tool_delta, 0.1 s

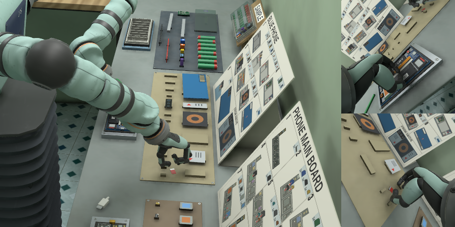R 51 832 1132, 0 100 1, 96 0 30, 6, tips 14 26 91, 15 53 91, 5 36 63. L -103 832 1360, -4 100 0, -100 -4 4, 1, tips 15 -29 91, 15 -48 93, 5 -36 62. Base. Camera 853, 3 52 86, 100 -5 0

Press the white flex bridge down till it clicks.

R500500500500500500499t500501500i500500499m500500500 L500500502499499500503t500500499i499493504m500500500 B500500500
